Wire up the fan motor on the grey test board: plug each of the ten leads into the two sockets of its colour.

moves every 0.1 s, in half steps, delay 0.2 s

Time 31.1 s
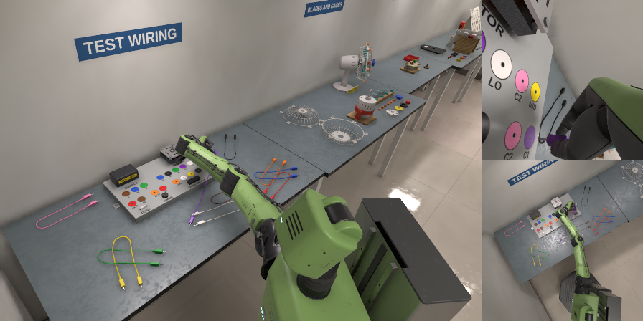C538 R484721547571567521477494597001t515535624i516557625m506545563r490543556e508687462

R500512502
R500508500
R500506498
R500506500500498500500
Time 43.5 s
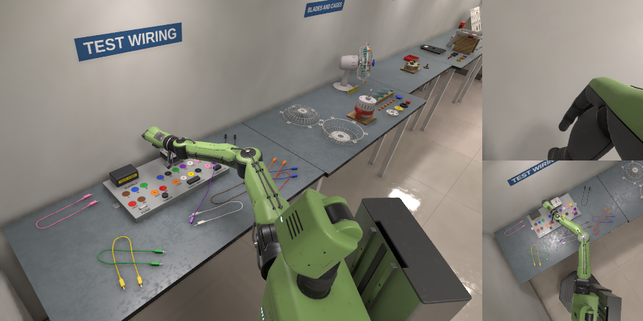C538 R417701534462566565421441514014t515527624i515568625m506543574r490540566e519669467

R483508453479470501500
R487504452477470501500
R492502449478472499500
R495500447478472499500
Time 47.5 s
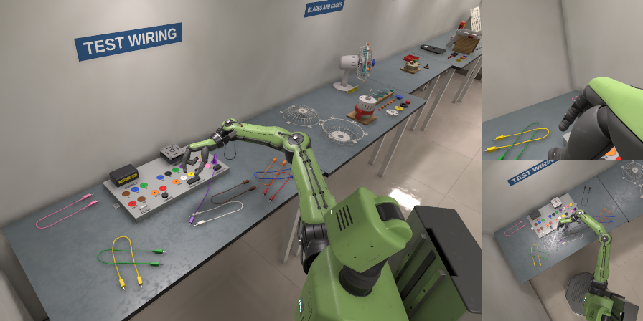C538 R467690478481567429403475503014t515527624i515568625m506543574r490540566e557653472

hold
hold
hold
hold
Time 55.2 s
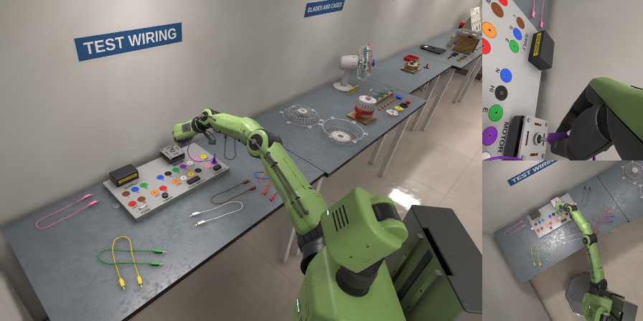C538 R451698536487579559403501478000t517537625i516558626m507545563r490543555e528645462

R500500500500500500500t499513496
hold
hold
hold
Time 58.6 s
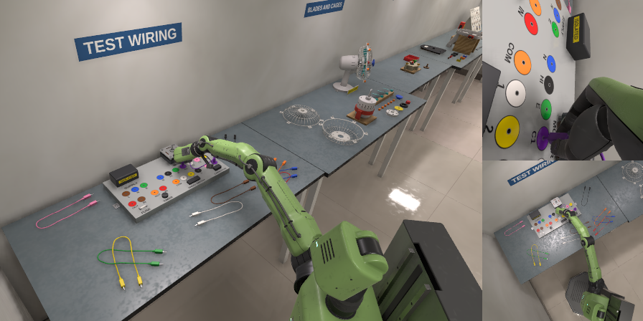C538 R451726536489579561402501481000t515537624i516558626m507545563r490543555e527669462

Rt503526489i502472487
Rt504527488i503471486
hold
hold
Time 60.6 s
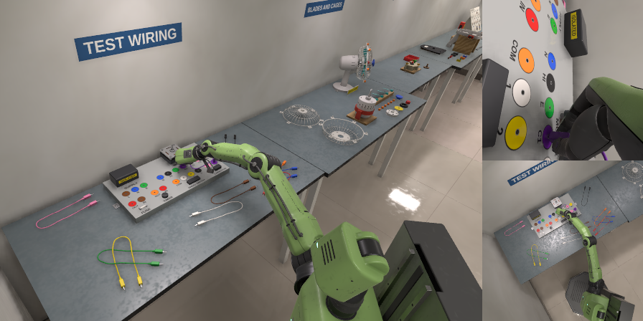C538 R452728536486577563401495485000t514539624i516559626m507545563r490543555e531669464

hold
hold
hold
R503508503t503513496i503484495
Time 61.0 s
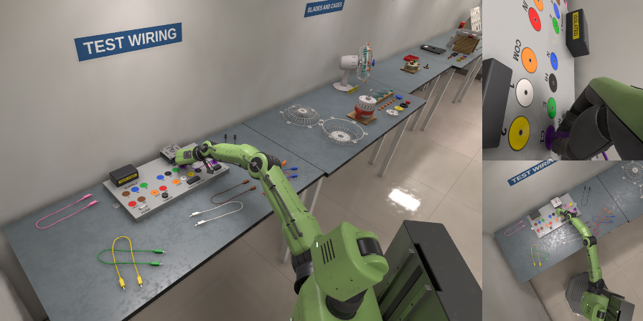C538 R452729536487577563401495485000t515539624i516559626m507545563r490543555e531669464

R500502502498500500500t500499500i500499500
Rt500499500i500501500
R502502500500500500500t499498500i499502500
Rt500497499i500503499
R500498498t500492500i499506499m500500502r500499503
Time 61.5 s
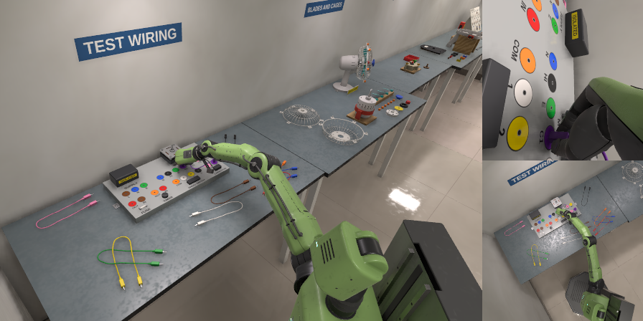C538 R452729536487577562401495485001t515537624i515561627m507545563r490543555e531669464

R500488492496494501500t500491500i500507498m500497504r500499505
R502476482491488504500i500505499m500500505r500499506
R508458477484486508500i500501500m500500504r500499505
R509444471479484511500t500498500m500500506r500499505
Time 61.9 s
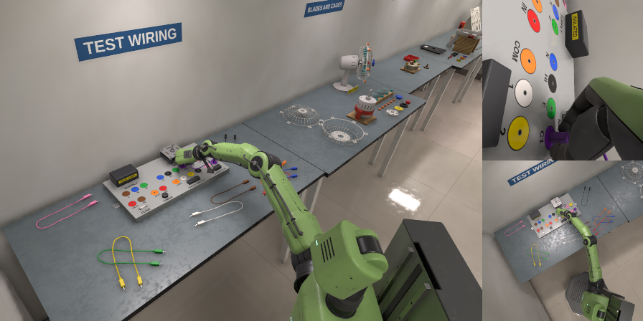C538 R452728535485578561402495483010t515530624i515567625m507544565r490542558e532668464

R508438475478490515500m500500506r500499504
R506438483477498517500r500499503
R503450488480502514500
R502462492487502511500m499500501
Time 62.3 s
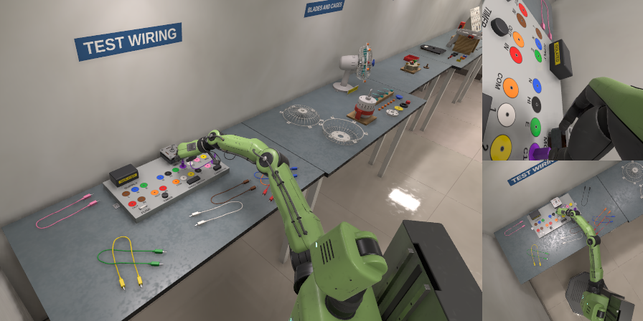C538 R453717530473584547405483475014t515527624i515568625m507543571r490541564e539666466

R501474494492500506500
R503478488495494503500
R506454467492480500500m500500501
R512432441486468499500
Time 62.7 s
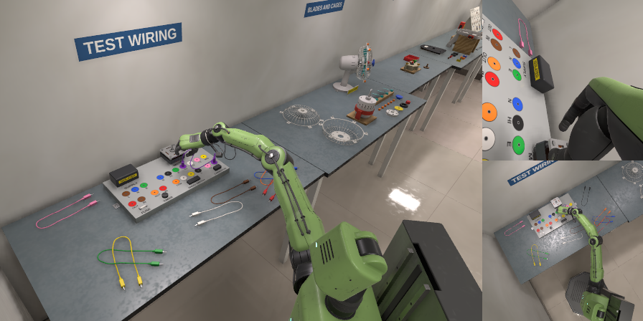C538 R453708528466586538407473478014t515526624i515568625m506544574r490540566e542665466

R519438416482458491500
R523458399479452485500
R525476391481450479500
R528486387483450475500
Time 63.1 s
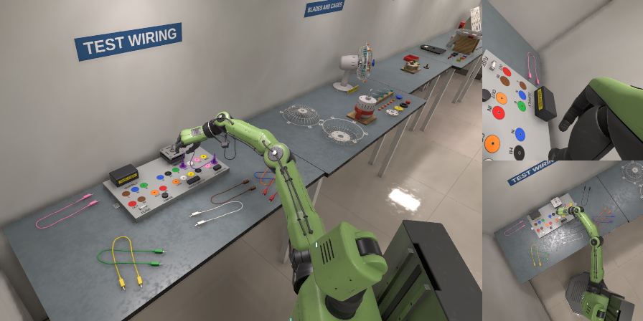C538 R455697515461590521413471460014t515526624i515568625m506543574r490540566e543660465

R528490385486450472500
R528492387489450468500
R527494391492452467500
R526494393494452466500
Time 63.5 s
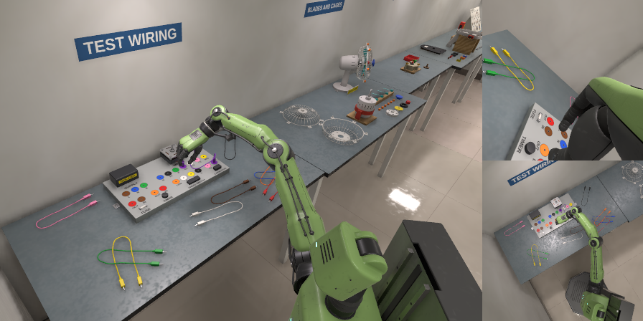C538 R461693490474597497429479433014t515526624i515568625m506543574r490540566e541654462

R526494395499452463500
R523496399499454461500
R522498402501458463500e455464456
R520498412502464466500
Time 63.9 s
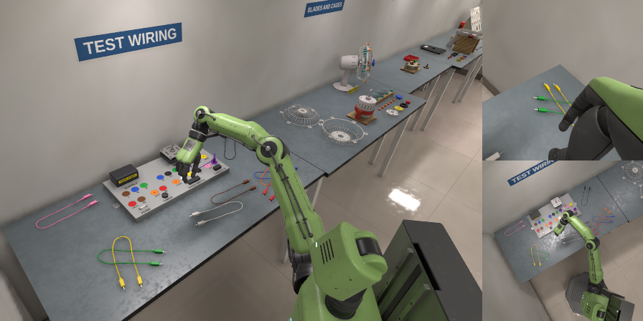C538 R468691467502599490453492412014t515526624i515568625m506543574r490540566e533647455

R519500431503470470500
R515500448502478476500
R509502471501488486500
hold
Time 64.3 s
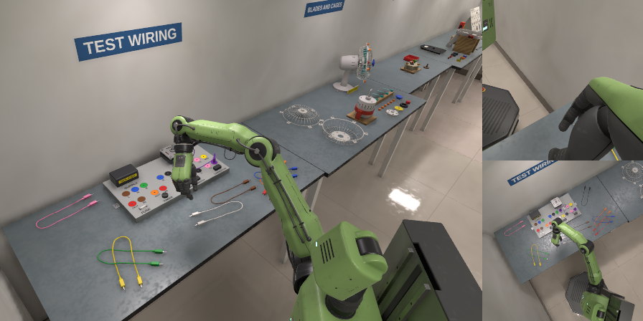C538 R473690449530595497479503402014t515526624i515568625m506543574r490540566e524640445

hold
hold
hold
hold
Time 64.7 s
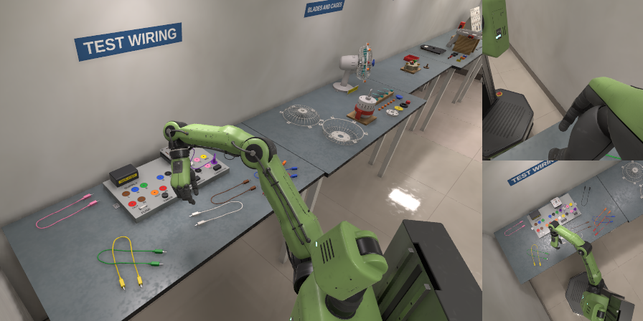C538 R474690445536593499485505401014t515526624i515568625m506543574r490540566e522639442

hold
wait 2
B504500504
B516500513
B532501527
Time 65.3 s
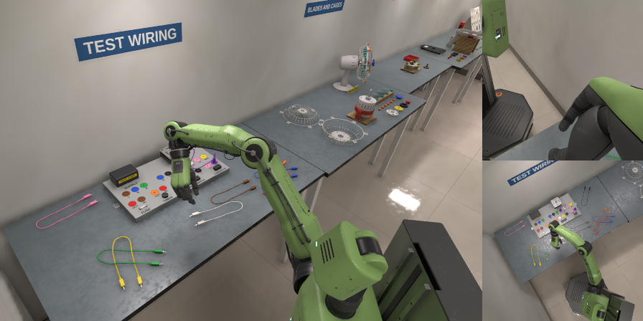C538 R474690445536593499484505401014t515526624i515568625m506543574r490540566e522639442

B544502539
R491504496 B550502544
B550502541
B543502535
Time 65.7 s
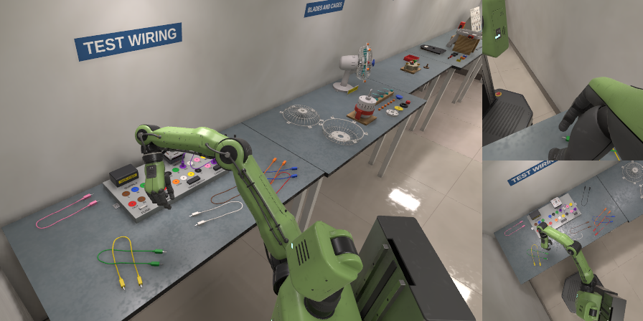C538 R451691436536593502493505400014t515526624i515568625m506543574r490540566e503639439

B529501524
R504498501 B513501510
hold
hold
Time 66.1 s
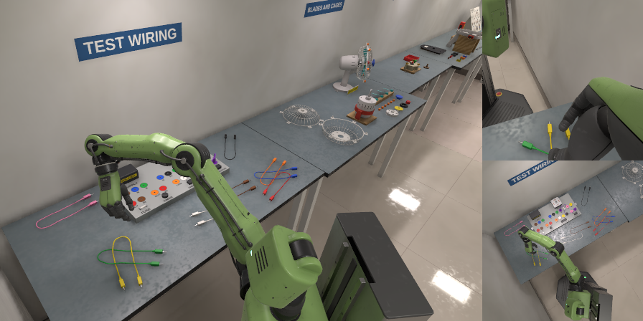C538 R426691424536593506502505400014t515526624i515568625m506543574r490540566e475639430

R502500500
R498502500
hold
hold
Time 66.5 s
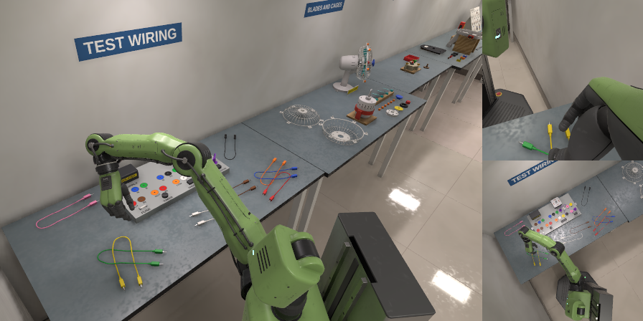C538 R427691424536593505502505400014t515526624i515568625m506543574r490540566e474639430

hold
hold
R502524500500500494500
R505550503497502489500
R505578505498504485500
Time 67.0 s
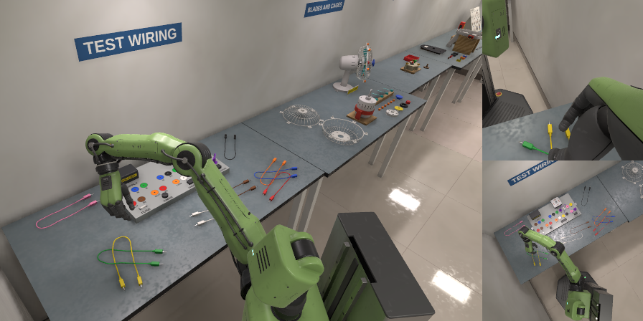C538 R427690424536593505502505400014t515526624i515568625m506543574r490540566e475639430

R505596505500504484500
R503598503502504484500
R504590501503504486500
R502574500504504491500
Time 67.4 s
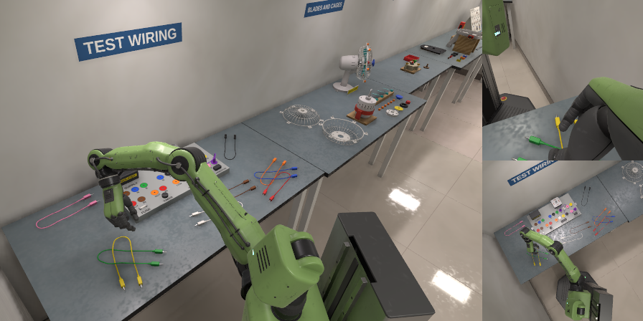C538 R429706425546589503500503400014t515526624i515568625m506543574r490540566e470646432

R502556500505502495500
R500530498
hold
hold
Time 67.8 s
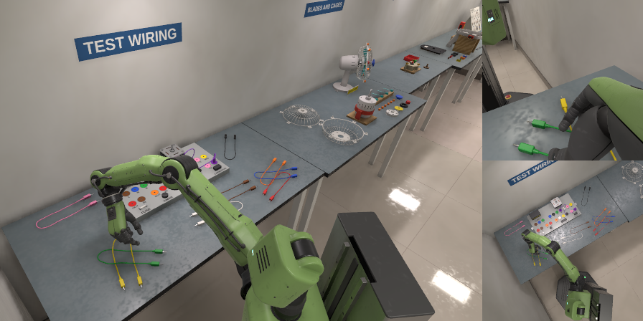C538 R430723426553585504498506400014t515526624i515568625m506543574r490540566e465654432

R500498500
hold
hold
R516508500498502491500
R533520500494502482500
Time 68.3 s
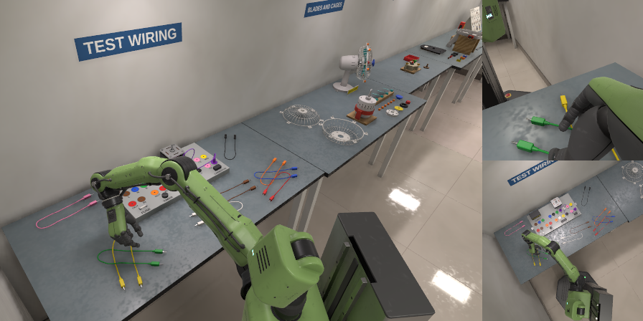C538 R430724425553585505498507400014t515526624i515568625m506543574r490540566e464655432

R544532498494502476500
R548540499492502475500
R541542500492500482500
R529540499495500488500
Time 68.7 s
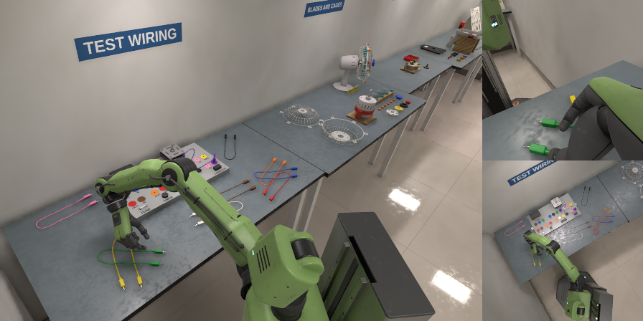C538 R436728425562578501497504400014t515526624i515568625m506543574r490540566e464658434

R519532499
R511522499500502498500
R504512499
R500504500500500500500
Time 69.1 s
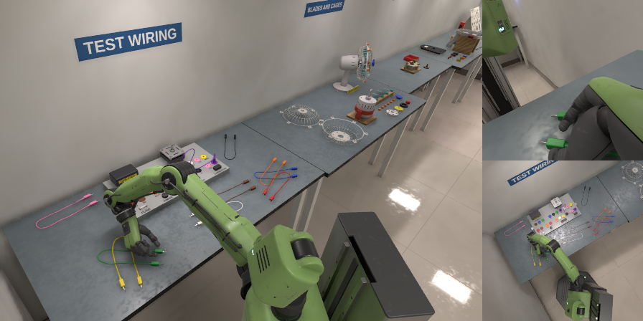C538 R443736425570572498497500400014t515526624i515568625m506543574r490540566e464663436

R500502500
hold
Rt500503501i500496500
Ri500495500
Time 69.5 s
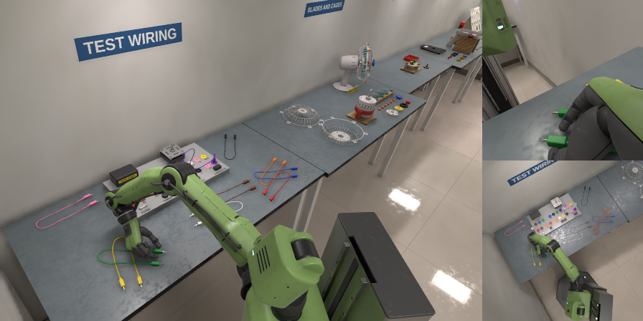C538 R444737425570571498497500400014t515526624i515568625m506543574r490540566e463664436

Rt500504500i500494500
Rt499506500i500494500
Rt499507500i501494500
Ri501493500
Rt499506499i501493499
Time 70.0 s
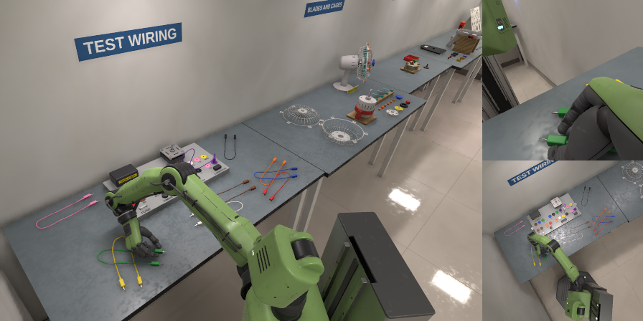C538 R444737425570571498497500400009t516530625i515563626m506544574r490540566e463664436

Rt498508499i500494500
Rt499507498i501494498
Rt500518494i503485494m500500497r500500498
Rt502527489i505476488r500500497
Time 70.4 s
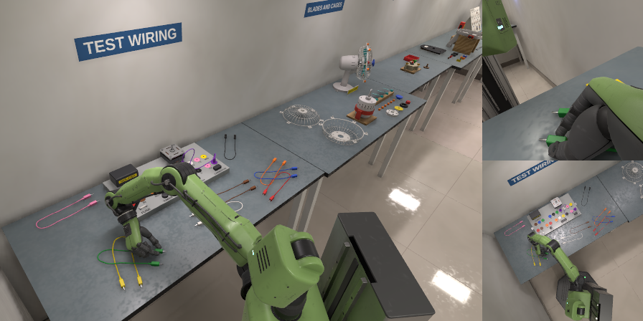C538 R444737425570571498497500400003t517533625i516557626m506544574r490540566e463664436

Rt502530487i505474487m500500497
Rt502530487i505473487m500500497r500500497
Rm500500497r500500497
Rt501529487m500500497
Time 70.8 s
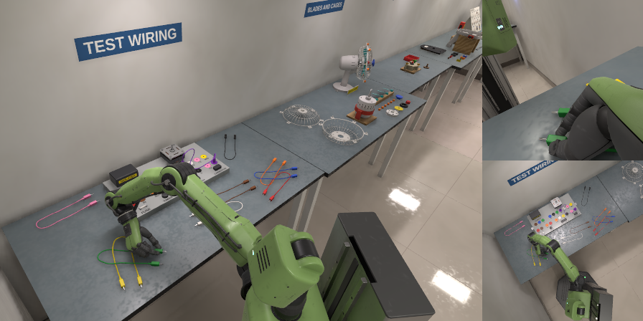C538 R444738425570571498497500400000t517535625i516555625m506544572r490540563e463664436

Rm500500497r500500497
hold
Ri505473486m500500497r500501497
R500500500
Rm500500497r500501498
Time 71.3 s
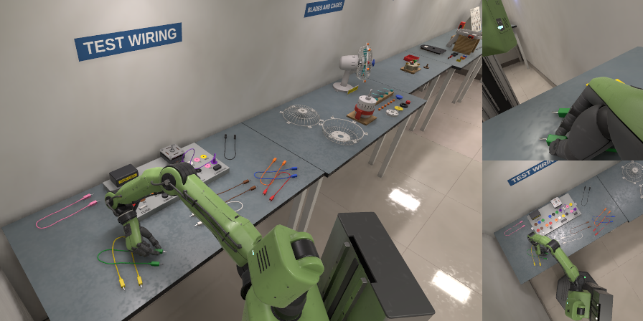C538 R444737425570571498497500400000t517535625i516555626m506544567r490540559e463664436

Rt501525489i504476488m500500497r500501499
Rt500517494i502483493r500501499
Rt499514496i501487495m500501498r500501499
R500494500500500502500r500501499
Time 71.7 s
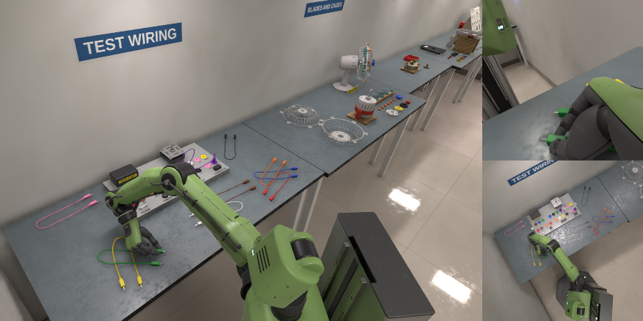C538 R444738425570571498497500400000t517535625i517556626m506544564r490542556e463664436

R498472500493498504500
R500446500485496511500t501515495
R500418498479494518500
R502396500476490523500
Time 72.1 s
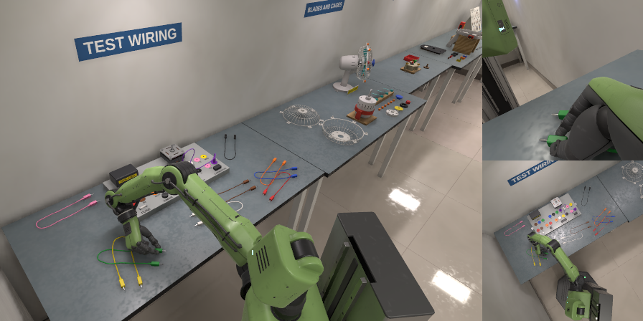C538 R444735425569572496497498400001t515534625i516556626m506545562r490543555e465662437

R502388500474488529500
R502388499478486532500t502516494i503485494
R502384499483486537500t502519493i503482493
R504384499486486540500t502522492i504480491
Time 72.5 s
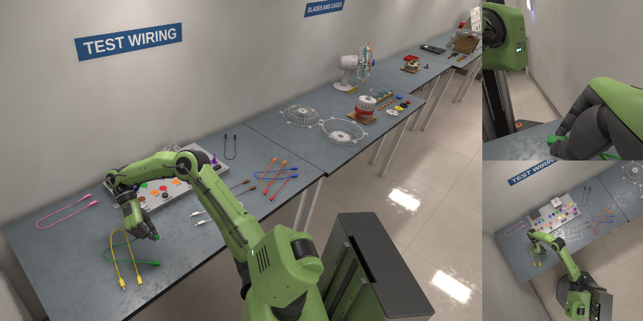C538 R443714425556582487506481402001t515535625i516556626m506545562r490543555e475652441

R504384499489488545500t502524491i504477490
R504382499492488548500t503526489i505475488
R505378497498490551500t503529487i505473486
R505378495501494554500
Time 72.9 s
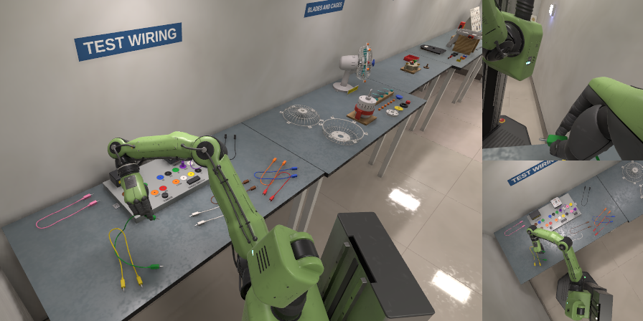C538 R442689424529594482523475406001t516535625i516556626m506545562r490543555e488641443

R505378495503498556500t503528488
R505380495506500557500
R507382496509502556500
R507384496509504556500
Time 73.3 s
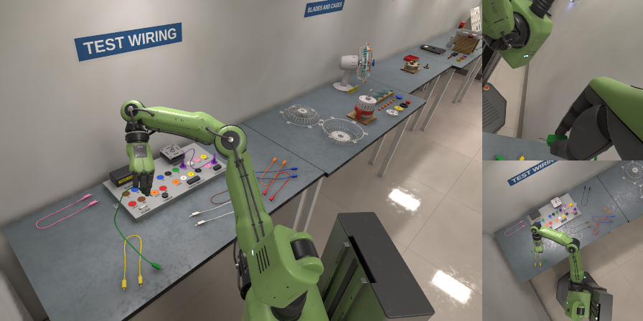C538 R442662423489598483536488408000t516535624i517556626m506545562r490543555e503630441

R505398495510504550500
R501422494509502539500
R497458495506500524500
R495490497t504528488
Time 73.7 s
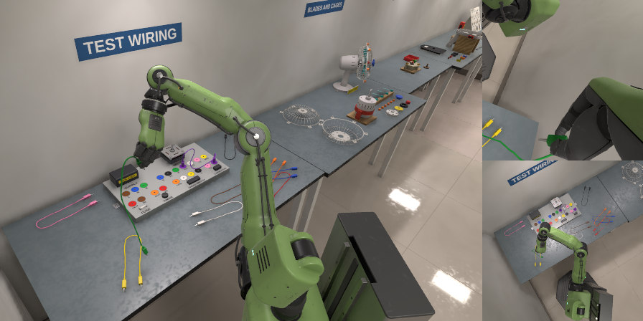C538 R442637423450586491535510407000t516535625i517556626m506545562r490543555e516622435

R488514499500498500500t504521492i503479491
R482532498500494494500t503514496i501487495
R471566501496488484500
R463600507491486477500
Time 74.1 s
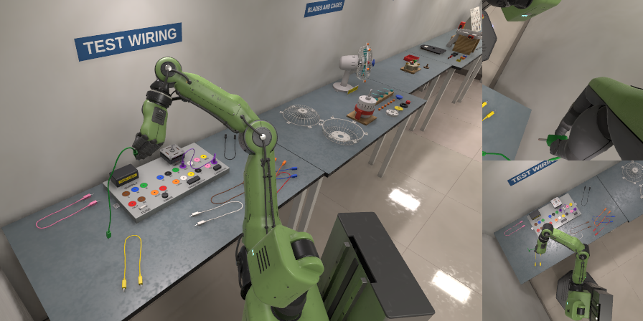C538 R440632422441581493534517407000t516535625i517556626m506545562r490543555e518621434

R466616522484488473500t501515495
R473616535480490474500
R478606548478496482500
R479598559476502488500t501516494i503485494
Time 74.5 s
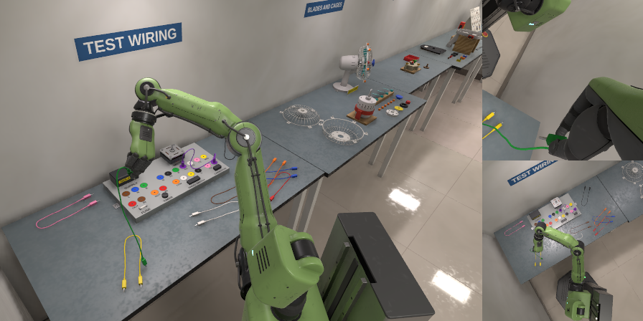C538 R434652424455588483544504410001t517535625i516556626m506545562r490543555e508627439

R481588567477508494500t501514495i503486495
R481576576477516501500t501515495i503485494
R480566582482522508500t501518494i502482493
R480560588487526511500t501521492i502479491
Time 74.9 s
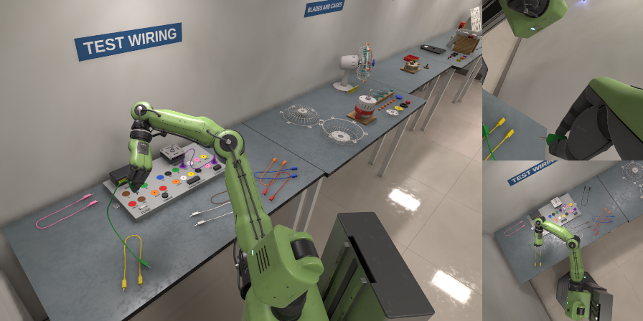C538 R430674436464587466543483411001t517535625i517556626m506545562r490543555e500643450

R478554598490532514500t502524491i504477490
R476548603495538519500t502526490i504474488
R476542607501540521500t504528488i502472485
R475538609507542522500
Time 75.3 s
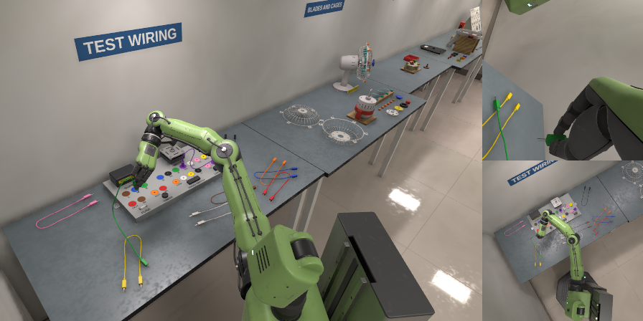C538 R425688455450579464526475407000t516535625i520556626m506545562r490543555e499658458

R477538610511544521500i505472486
R480542606514542518500
R482556597517538513500
R488570583517534508500
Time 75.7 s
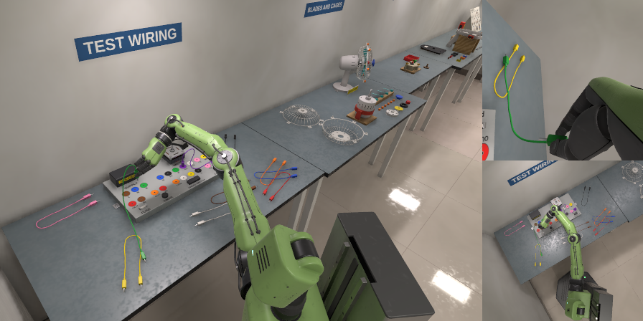C538 R419697480430570485500480402000t516535625i516556626m506545562r490543555e500668462

R492576558514524501500
R496574532511514499500
R499560514507506498500
R499544504505502497500t503525490i505476489
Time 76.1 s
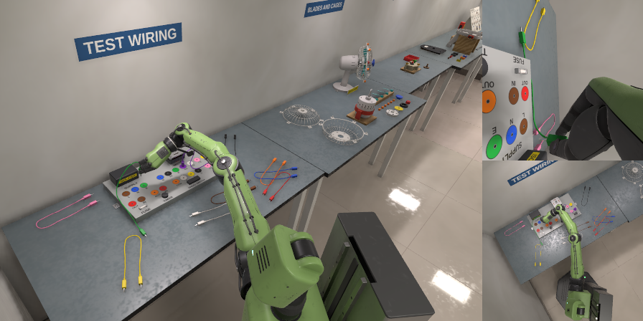C538 R417712499426566511477490403000t517535625i516556626m506545562r490543555e501676464

R500522500t502517494i503483493
R500506500500500498500t502514496i502487495
hold
R499498498
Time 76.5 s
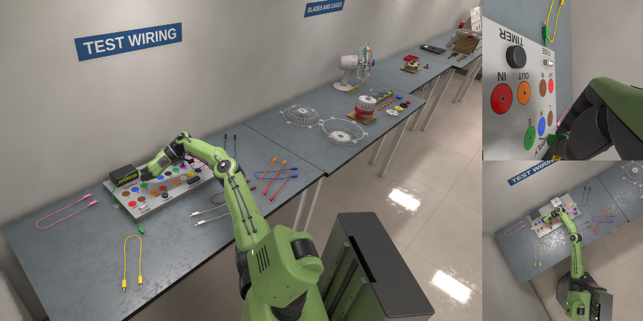C538 R417722501427567515474494404000t517535625i516556626m506545562r490543555e502680465

R499500498500500500500
R498504500500502500500
R498510500
R498512500500502500500
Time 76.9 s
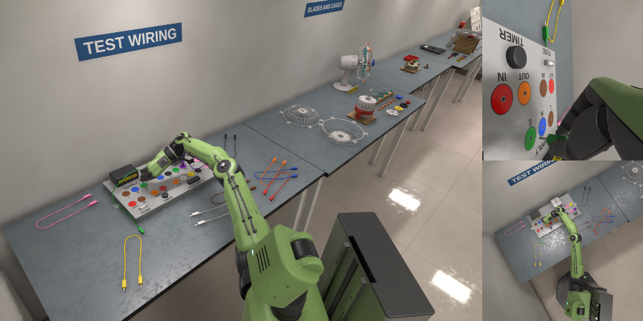C538 R417722501427567515474494404001t517535625i516556626m506545562r490543555e502679465

R498510500
R500506500
R500506500
R500508500
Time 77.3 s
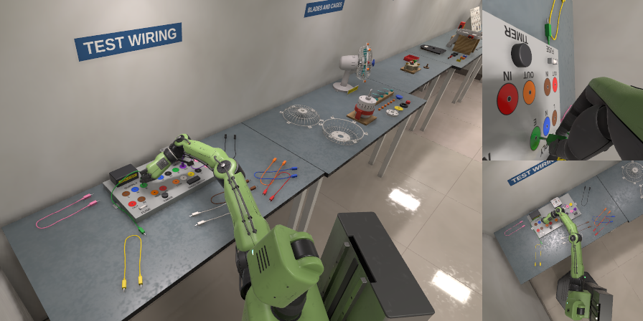C538 R416724501428567517472494404001t517535625i516556626m506545562r490543555e502680465

R500508500
R500510500t502517494i503483493
R500510500498502500500t502520493i503480492
Rt503522491i504478490
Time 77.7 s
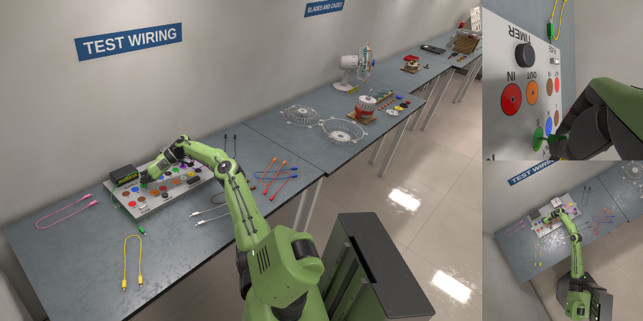C538 R417725501427567517472494404001t516535625i516556626m506545562r490543555e503681465

Rt504524490i505475489
Rt504526489i505473487
Rt505527488i506471485
hold
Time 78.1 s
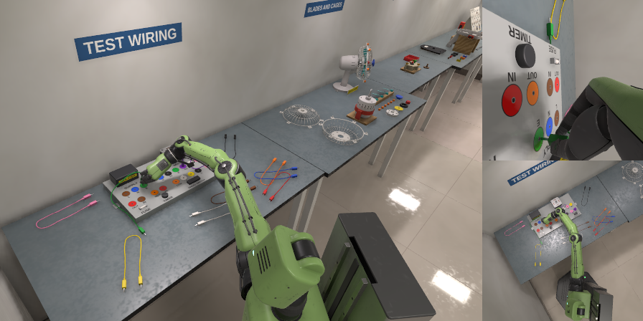C538 R417725501427567517472494404000t516536625i516557626m506545562r490543555e503681465

R500504500i506472486
R500498500500498500500
R500492500
R500488500
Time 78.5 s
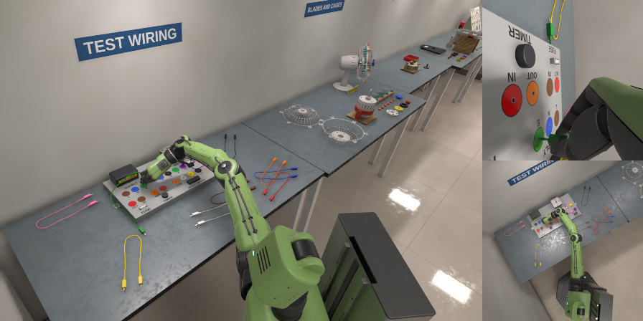C538 R417725501427567517472493404000t516536624i516556626m506545562r490543555e503681465

Rt502520492i504479491
Rt500513496i502486495
hold
hold
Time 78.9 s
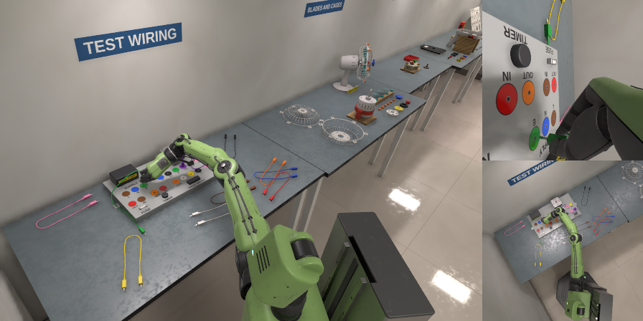C538 R417723501427567516473493404000t517536625i516556626m506545562r490543555e502680465

R498498500t501514496
R498500501500502500500
R498504501
R498508500500502500500
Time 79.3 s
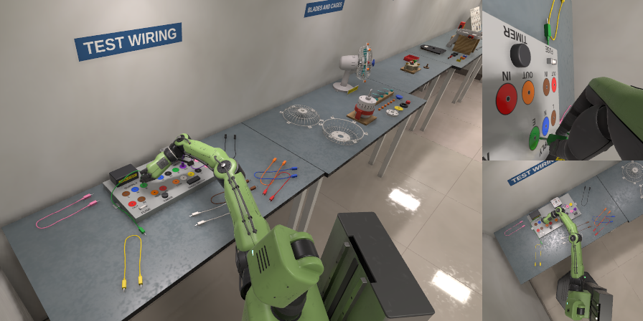C538 R416723501427567516473494404001t517535625i516556626m506545562r490543555e502680465

R500508500
R500508500
R500508498
R500510498t502515495i503484494
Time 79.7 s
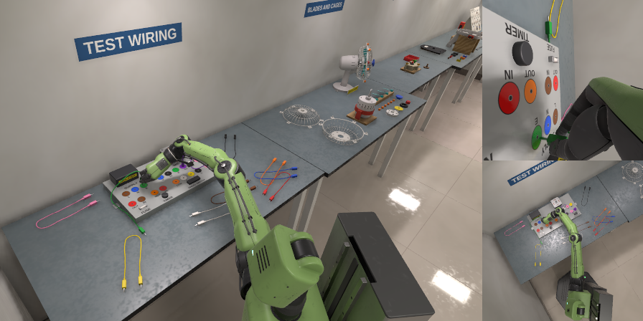C538 R416725501428567517471494404001t517535625i516557626m506545562r490543555e503681465

R500510500t502518493i503481492
R500512500499502498500t503520492i504479491
Rt504523491i505476489
Rt504525490i505473487
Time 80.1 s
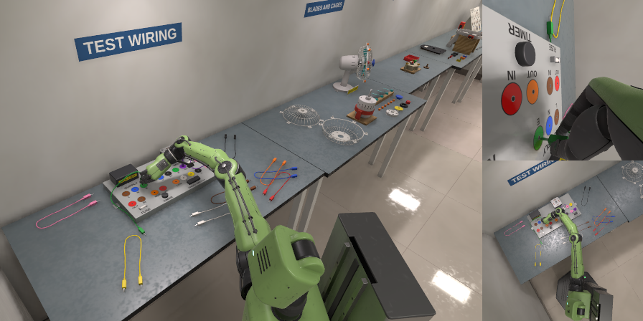C538 R416725501427566518471494404000t516535625i516557626m506545562r490543555e503681465

R500510502500500500500t505527489i506471486
hold
hold
R500506500i506472486
